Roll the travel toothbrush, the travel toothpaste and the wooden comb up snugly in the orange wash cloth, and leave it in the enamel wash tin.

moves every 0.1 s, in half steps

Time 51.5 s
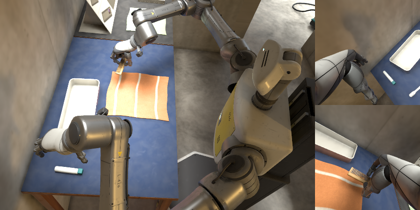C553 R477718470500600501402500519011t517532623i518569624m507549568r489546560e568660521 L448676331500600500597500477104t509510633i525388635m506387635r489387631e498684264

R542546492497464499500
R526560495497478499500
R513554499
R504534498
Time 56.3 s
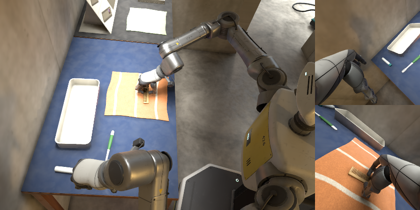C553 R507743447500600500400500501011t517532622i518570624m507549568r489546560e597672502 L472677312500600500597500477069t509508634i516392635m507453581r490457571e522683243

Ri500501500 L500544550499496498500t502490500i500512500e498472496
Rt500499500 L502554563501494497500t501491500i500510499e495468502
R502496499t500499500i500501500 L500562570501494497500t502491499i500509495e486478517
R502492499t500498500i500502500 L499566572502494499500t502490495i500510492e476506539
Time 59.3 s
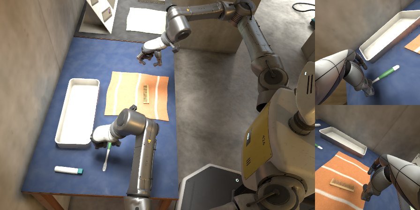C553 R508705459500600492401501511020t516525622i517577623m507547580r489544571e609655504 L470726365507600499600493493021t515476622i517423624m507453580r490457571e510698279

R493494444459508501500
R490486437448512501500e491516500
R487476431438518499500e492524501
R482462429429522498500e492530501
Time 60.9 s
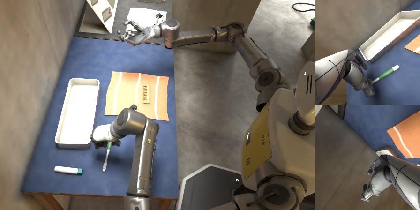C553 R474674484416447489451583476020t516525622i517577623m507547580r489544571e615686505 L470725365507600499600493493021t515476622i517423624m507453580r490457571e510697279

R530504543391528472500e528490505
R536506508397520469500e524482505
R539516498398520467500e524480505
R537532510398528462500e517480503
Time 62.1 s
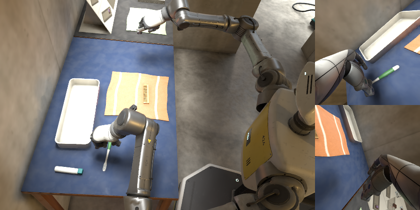C553 R501703514473590536410490457021t516525622i517577623m507547580r489544571e623677507 L470725365507600499600493493021t515476622i517423624m507453580r490457571e510697279

R539508500447540475500e488504499
R532504494457534477500e488502499
R527500492468526481500e487498499
R521498493476518486500e487502499
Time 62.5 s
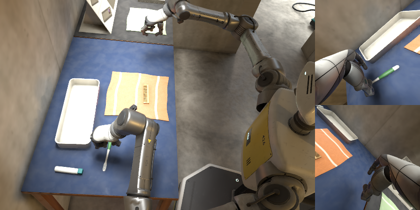C553 R510705513495600508401496484021t516525622i517577623m507547580r489544571e622677507 L470725365507600499600493493021t515476622i517423624m507453580r490457571e510697279

R515498495483512490500
R509498496491506495500 L501498497
hold
hold
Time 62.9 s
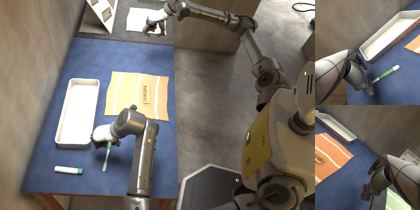C553 R512705512500600500400500490021t516525622i517577623m507547580r489544571e621677507 L470725365507600499600493493021t515476622i517423624m507453580r490457571e510697279

R501496497
hold
L503506503
L505524517
L507540532
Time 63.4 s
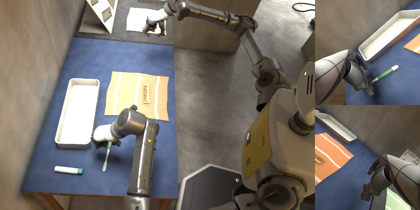C553 R512705512500600500400500490021t516525622i517577623m507547580r489544571e621676507 L471728367507600499600493493021t515476622i517423624m507453580r490457571e510698280

L507550536503500501500
L507550530
L505546517
L503540507
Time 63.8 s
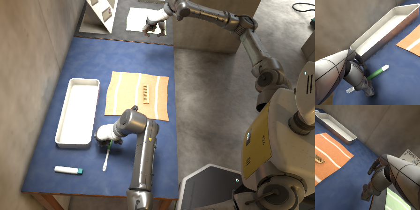C553 R512705512500600500400500490021t516525622i517577623m507547580r489544571e621676507 L472739374507600500600493493021t515476622i517423624m507453580r490457571e512704285

L501534502
L502528499
hold
hold
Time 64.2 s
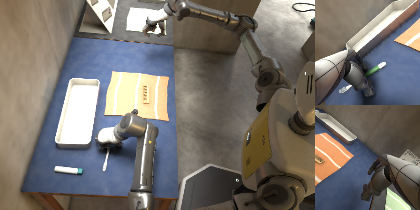C553 R512705512500600500400500490021t516525622i517577623m507547580r489544571e621676507 L471744374507600500600493493021t515476622i517423624m507453580r490457571e513708286

Lt500499500i500501500
Lt501495500i500505500
hold
Lt501495500i501505500
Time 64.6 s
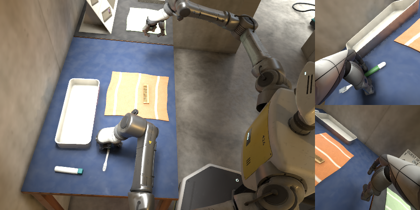C553 R512705512500600500400500490021t516525622i517577623m507547580r489544571e621676507 L472744374507600500600494493015t516471622i517427624m507453580r490457571e513708286

Lt501495500i501505500
Lt501495500i501505500
Lt501495500i500505500
Lt501495500i500505500
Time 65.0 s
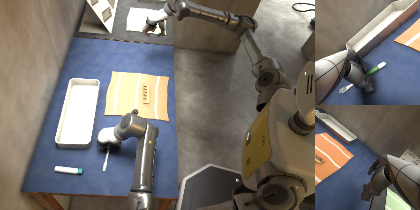C553 R512705512500600500400500490021t516525622i517577623m507547580r489544571e621676507 L472744374507600500600493493006t517466622i518433624m507453580r490457571e513708285

Lt501495500i500505500
Lt501495500i501505500
Lt501495500i501505500
Lt500498500i500501500
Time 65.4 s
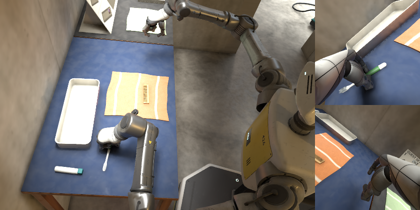C553 R512705512500600500400500490021t516525622i517577623m507547580r489544571e621676507 L472744374507600500600493493000t518461623i519436625m507453580r490457571e513708285

Lt500497499i500504498m500500499
Lt500494497i501507496m500500497r500500497
Lt501490496i502510495m500500496
Lt501490496r500500497
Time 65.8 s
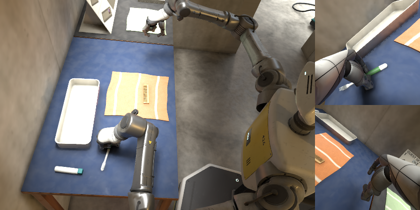C553 R512705512500600500400500490021t516525622i517577623m507547580r489544571e621676507 L472744374507600500600493493000t518461622i519438623m507453577r490457568e513708285

Lt501490496m500500497r500500497
Lt501490496m500500497r500500497
Lt501489496m500500497r500500497
Lt501489496m500500497r500500497
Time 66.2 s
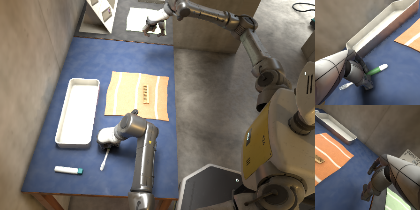C553 R512705512500600500400500490021t516525622i517577623m507547580r489544571e621676507 L472744374507600500600493493000t518461622i519438623m507453573r490457565e513708285

hold
Lt501490496m500500497r500499497
hold
Lt501490496m500500497
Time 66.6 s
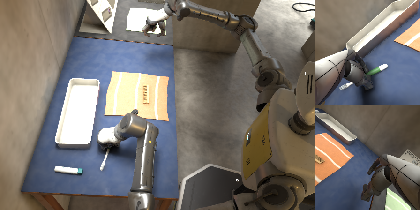C553 R512705512500600500400500490021t516525622i517577623m507547580r489544571e621676507 L472744374507600500600493493000t518461622i519438623m507453570r490456562e513708285

L501488497t501489496m500499498r499499499e495488502
L501474497
L501454497
L502440499t501490496i501508497m500499499r500498499
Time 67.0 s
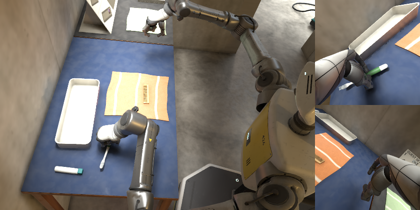C553 R512705512500600500400500490021t516525622i517577623m507547580r489544571e621677507 L472738374506600500600494493000t518461623i519438623m507452568r489455561e512705285

L511434515
L524440535
L537460560499498498500
L548484579e495488583
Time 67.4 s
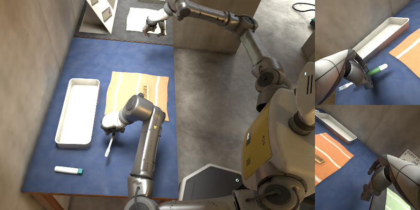C553 R512705512500600500400500490021t516525622i517577623m507547580r489544571e621676507 L477728384507600500600493494000t518461623i519438623m507451568r489453560e509700294

L553498590500498500500e502494593
L556500591e505488590
L556502591e504470588
L555502589500498500500e506462587
